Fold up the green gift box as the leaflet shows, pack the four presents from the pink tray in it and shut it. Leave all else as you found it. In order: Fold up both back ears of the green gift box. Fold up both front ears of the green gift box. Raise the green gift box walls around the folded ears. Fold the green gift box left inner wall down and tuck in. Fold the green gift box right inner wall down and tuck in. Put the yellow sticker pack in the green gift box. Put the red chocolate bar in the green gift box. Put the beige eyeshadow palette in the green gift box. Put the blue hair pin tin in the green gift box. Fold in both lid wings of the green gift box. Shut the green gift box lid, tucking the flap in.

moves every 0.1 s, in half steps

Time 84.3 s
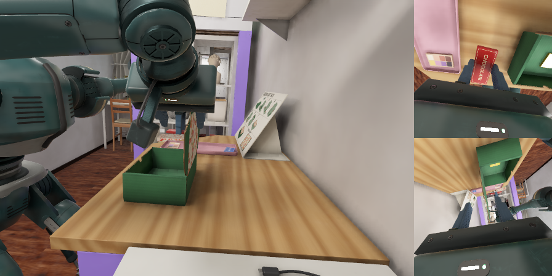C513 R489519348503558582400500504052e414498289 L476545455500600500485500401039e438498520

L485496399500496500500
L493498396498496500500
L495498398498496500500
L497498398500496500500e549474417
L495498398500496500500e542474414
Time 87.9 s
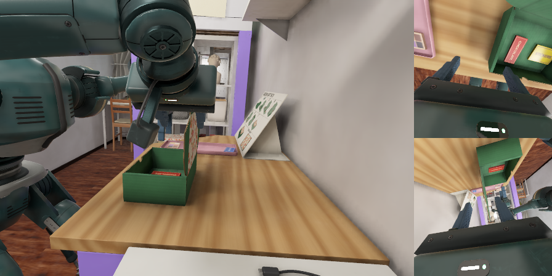C513 R489519348503557582400500504052e414498289 L466545441501600499495499400098e443495514

L490514607502496502500e423536577
L497518605e422540567
L501524604500498502500e419538558
L505526604500498502500
L507524604502496500500
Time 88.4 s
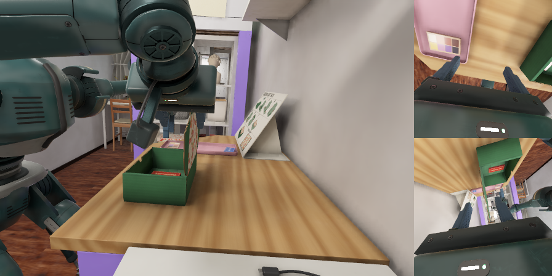C513 R489519348503558582400500504052e414498289 L465550470500600499497499400098e421505531

L508526606502496500500
L507526600
L507524594502498500500
L505514560
L502504522
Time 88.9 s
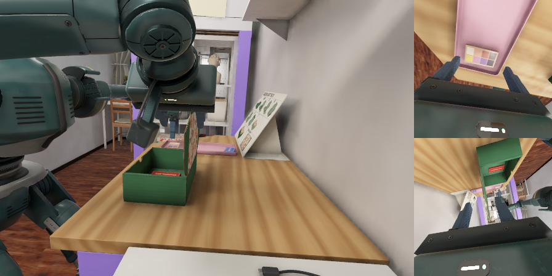C513 R489519348503558582400500504052e414498289 L467556495500600500500500400098e405513537

L502500504
L502500500500500500500
hold
hold
L500534500
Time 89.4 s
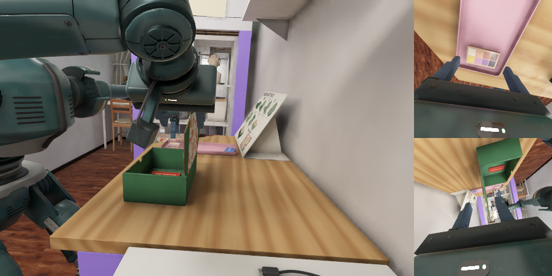C513 R489519348503558582400500504052e414498289 L468557496500600500500500400098e405513537

L500568502
L500568502
L500548500
L500522500
L498506500
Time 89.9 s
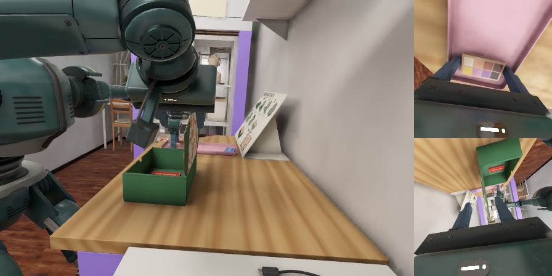C513 R489519348503558582400500504052e414498289 L468570496500600500500500400098e404514537

hold
hold
L498502500500500500460
L500502500500500500460
L500502500500500502460
L500502500500500502490
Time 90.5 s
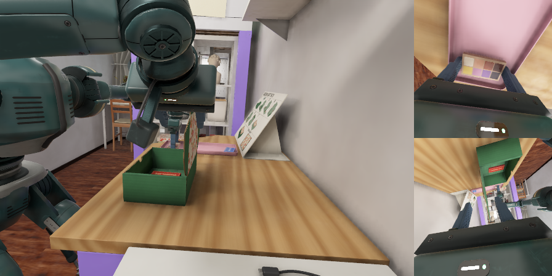C513 R489519348503558582400500504052e414498289 L467570496500600500500500400087e404514537

L500502500500500500490
L500502500500500500490
L500480500
L500438500
L500414482
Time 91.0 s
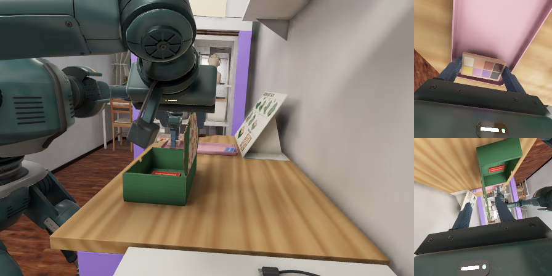C513 R489519348503558582400500504052e414498289 L467566496500600500500500400087e404514537

L498420454502502500500
L495442428
L494464412500502500500
L493478404e564468474
L493482402498502500500e567460468
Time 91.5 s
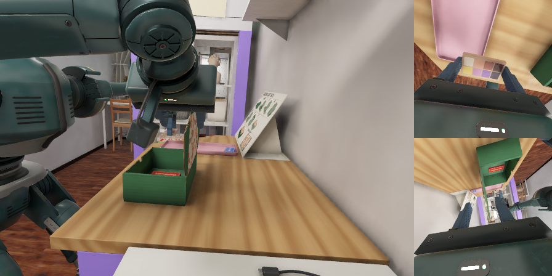C513 R489519348503558582400500504052e414498289 L466549476500600500498500400087e418507533

L495482402500504500500
L495484400
L497486400498502500500
L501488400498502500500
L507490399498502500500
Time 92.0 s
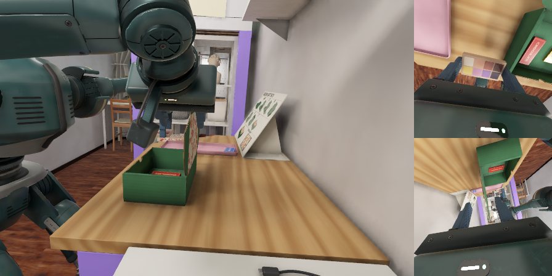C513 R489519348503558582400500504052e414498289 L465545448500600501496501400087e439497518

L511494401e565466422
L513496400498502500500
L517496402
L519498400500502498500
L519498400500502498500
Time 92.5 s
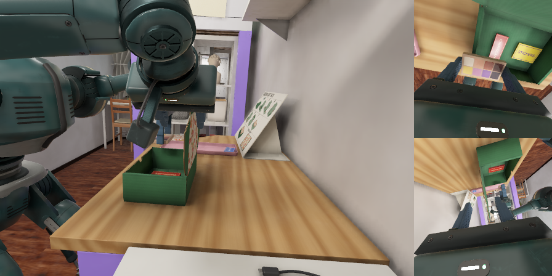C513 R489519348503558582400500504052e414498289 L468544420500600501494501400087e455490494

L517498402e534488407
L517498402498502500500e526488407
L518512410
L515538424500502498500
L510566453
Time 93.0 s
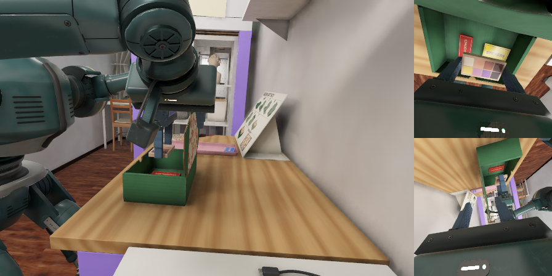C513 R489519348503558582400500504052e414498289 L472546396499600500493500400087e463490469

L504586482
L502586498
L500568502
L500542502
L500516502
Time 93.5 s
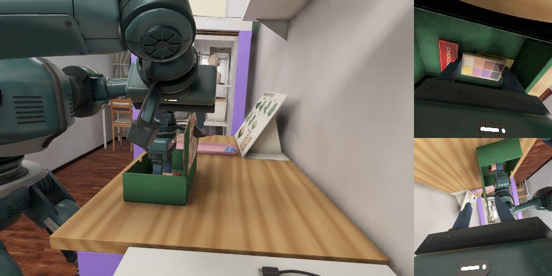C513 R489519348503558582400500504052e414498289 L473567392500600500492500400087e465499466

hold
hold
L502500500500500500510
hold
L500500500
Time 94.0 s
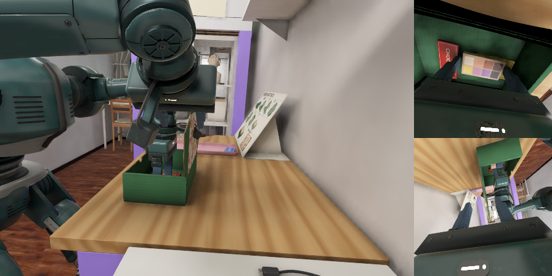C513 R489519348503558582400500504052e414498289 L473567392500600500492500400097e465500466

hold
L500476500
L500434500e492464505
L501408508500498500500e487448513
L502406518500496500500
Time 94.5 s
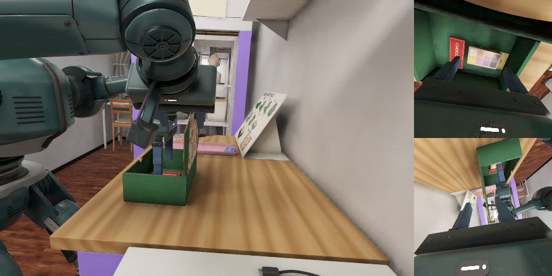C513 R489519348503558582400500504052e414498289 L473552393500600500493500400097e464493468

L504432544500490500500
L505468574500482500500
L505490596500476502500
L505498602500474502500
L505500600502476500500e466502589
